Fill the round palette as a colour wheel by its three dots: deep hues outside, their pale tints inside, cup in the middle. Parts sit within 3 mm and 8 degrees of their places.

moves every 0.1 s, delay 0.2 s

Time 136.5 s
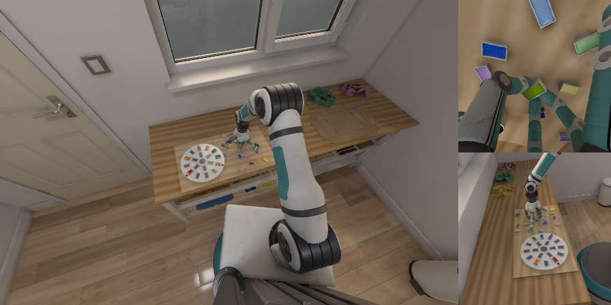C558 R517712399500600500524500597019t500482646i608465634m510514647r490514647l393465634e532573331

R480492498500518500500
R478497498500517500500i499500500r500498499
R478499497500517500500
R478499497500518501500i500501500l501500500
R478499497500518501500
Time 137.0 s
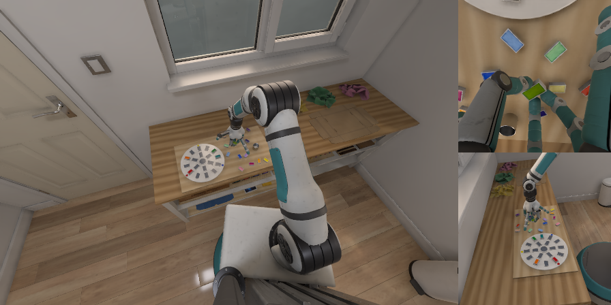C558 R507706398501600500553500585019t500482646i606465635m510514646r490514647l392465633e527571329

R477499498500518500500m500499500l502500501
R478499498501518500500i499500501l502500501
R478499497501518500500
R478499497500518501500
R478499497500517501500
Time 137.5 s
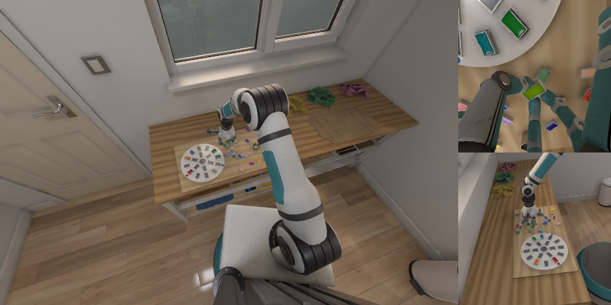C558 R496706397500600500576500565019t500482646i606466635m510514647r490514646l393465634e521573328

R478499497500517500500
R477498497500518500500
R478499497500518500500
R478499497500518501500
R478499498500518501500
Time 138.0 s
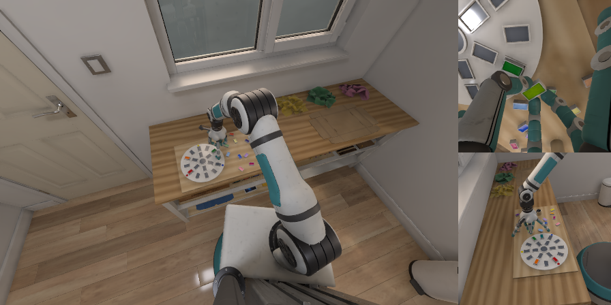C558 R482706396500600500595500532019t500482646i605466636m510514647r490514646l395465635e515575327

R478499498500518500500
R480501497500518500500
R482504497501517500500m500498499r500499500
R486507498501515500500
R490509498500512500500
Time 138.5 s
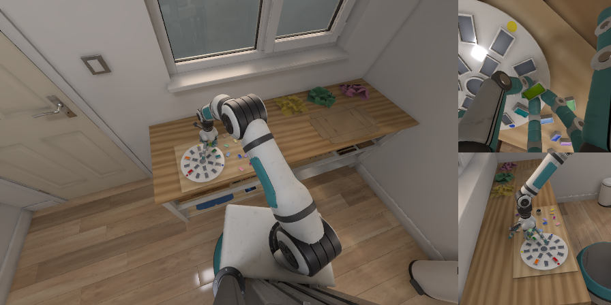C558 R471706395500600499600500501019t500482646i605466636m510514647r490514646l395465635e509579326

R495506499500506501500
hold
hold
R501498499500500500500
hold
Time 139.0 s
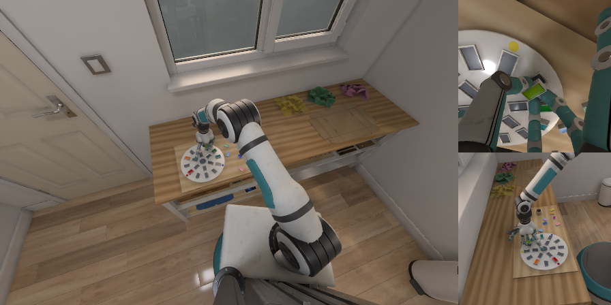C558 R465710395500600500598500480019t500482646i605466636m510514647r490514647l395465635e506583326

hold
R501502499500501500500
R501505499500502500500
R501506499
R501505499
R501503499
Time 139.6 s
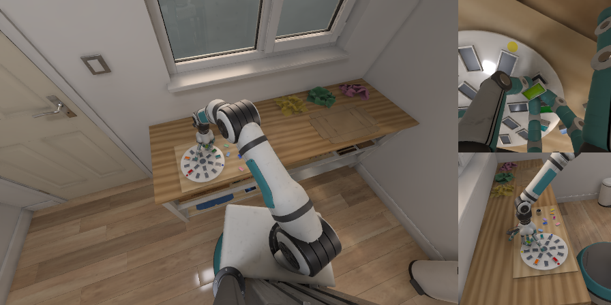C558 R465711395500600499598500478019t500482646i605466636m510514647r490514647l395465635e506584327

R501501499
hold
hold
Rt500501500m500499500
Rt500501500m500501500r500501500
Rt500499500
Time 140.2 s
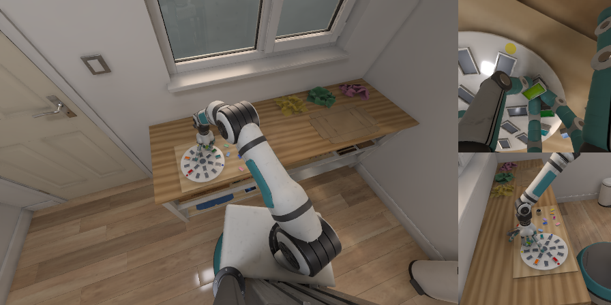C558 R465713395500600500598500478019t500482646i605466636m510513647r490514647l395465635e506586327

Rm501501500r499501500
Rt500499499m501501500r499501500
Rt500498499m502502500r498502500
Rt500497500m503504500r497504500
R501497499
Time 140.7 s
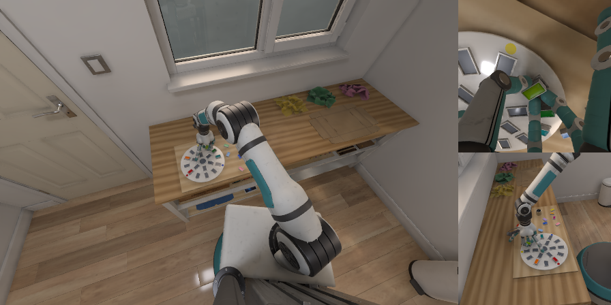C558 R465713395500600500598500478021t500480647i605466636m510514646r490515646l395465635e506586327

R501491499i503499498l497499498
R502486500501499500500i505498496l495499496
R509483504501495500500i506498495l494499496
R518482509500491500500l495499496
R529488516499487500500i503499497
